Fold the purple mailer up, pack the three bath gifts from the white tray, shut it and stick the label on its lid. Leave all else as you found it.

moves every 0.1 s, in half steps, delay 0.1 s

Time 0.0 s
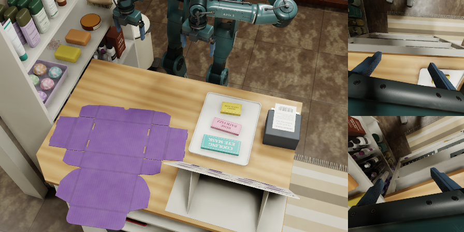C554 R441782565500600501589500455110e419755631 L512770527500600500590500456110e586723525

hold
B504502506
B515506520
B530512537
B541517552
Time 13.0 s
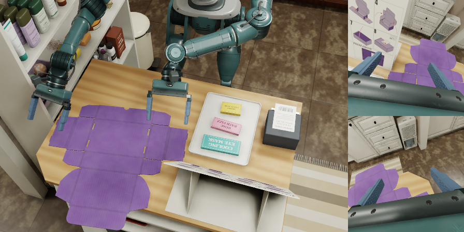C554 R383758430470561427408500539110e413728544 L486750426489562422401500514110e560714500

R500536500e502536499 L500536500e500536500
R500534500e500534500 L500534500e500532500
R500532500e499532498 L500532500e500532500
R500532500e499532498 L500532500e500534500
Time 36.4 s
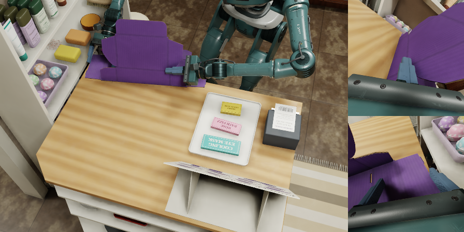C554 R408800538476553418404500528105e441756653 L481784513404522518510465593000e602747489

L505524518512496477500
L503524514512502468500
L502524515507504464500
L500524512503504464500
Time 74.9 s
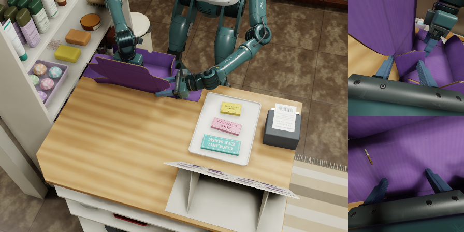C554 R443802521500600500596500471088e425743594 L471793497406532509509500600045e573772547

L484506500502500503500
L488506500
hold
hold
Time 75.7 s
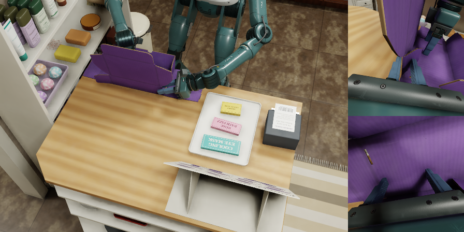C554 R443802521500600500596500471088e425743594 L477793496410542509509500600026e579767545

L580498504512494464500
L584488529525488466490
L590486542532484466500
L586488548531480469495
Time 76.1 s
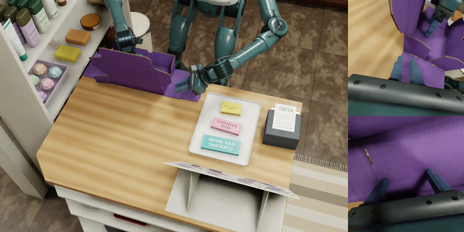C554 R443802521500600500596500471088e425743594 L495791499423563509501488599015e595758544

L560496558528466480500
L534508573523450492500
L519512579520442498500
L516512578519442501491
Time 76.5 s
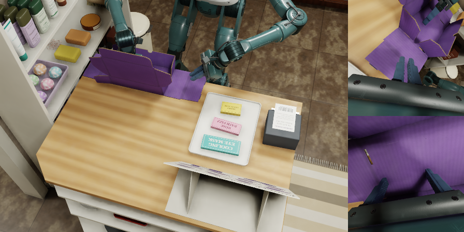C554 R443802521500600500596500471088e425743594 L507790513429571499470472591009e613752551

L515516572516446505500
L512524562513448507500
L504534544503452514500
L498540529495458519500
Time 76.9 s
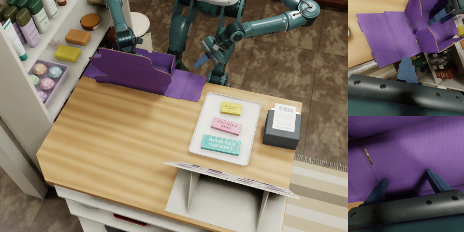C554 R443802521500600499596500471088e425743594 L511794528431569477439462570000e621753558

L498530513494474517500
L498512501496488509500
hold
L497502495
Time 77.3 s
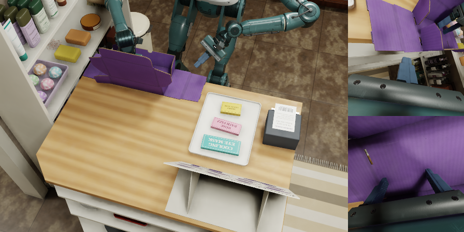C554 R443802521500600500596500471088e425743594 L511798531430560462432459561000e623758562

L497504495
L489522488494500501500
L478544480481498503500
L470550475481496503500
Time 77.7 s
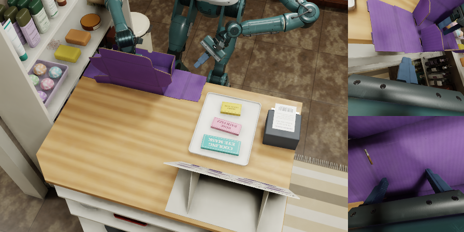C554 R443802521500600499596500471088e425743594 L509801530429558460432461562000e621763562

L466542475489496501500
L465536474
L465532474
L476512481500500500500
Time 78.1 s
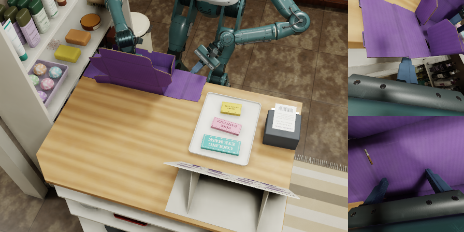C554 R443802521500600500596500471088e425743594 L502809525430554454431465564000e613771561

L492488490
L502470495
L504462495
L497460495503500498500
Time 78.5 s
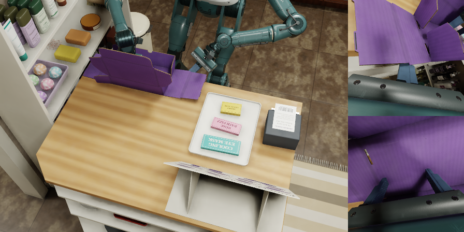C554 R443802521500600499596500471088e425743594 L501806524429554454432465564000e613770560

L493458495510500497500
L487458493514500497500
L484460493516500496500
L477466492518500495500
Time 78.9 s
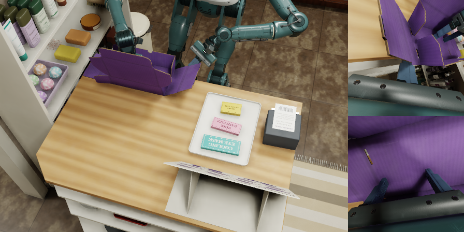C554 R443802521500600499596500471089e425743594 L499797524431559458431462561000e611765555

L474468489518500495500
R499540503 L466470492518500495500
L462472498516500496500
L480492502506500499500
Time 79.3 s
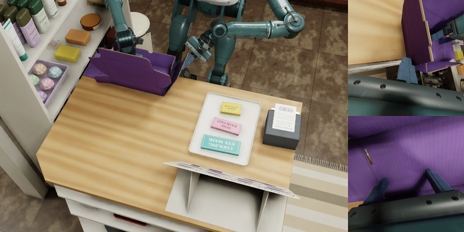C554 R443802521500600499595500470089e425743594 L494790523433567467429457556000e603762549

L508512498495500503500e516500507
L526528497487500505500e537502521
L530532497484500504500
L527542499482500505500
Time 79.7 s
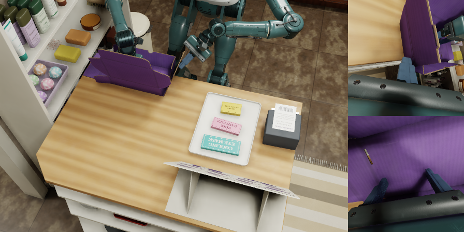C554 R443802521500600499595500470089e425743594 L496792523432563463430459558000e608762553

L524554498481500506500
L528540505482500505500
L538514515488500502500
L545488523
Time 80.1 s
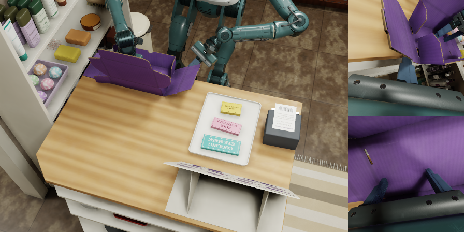C554 R443802521500600499595500470089e425743594 L503800525430555455431464563000e616766560

L548472528500500500510
R497518504 L528452530502506487508
R497490502502496499497 L496432530503516469512
R496458500 L475428530499528457500
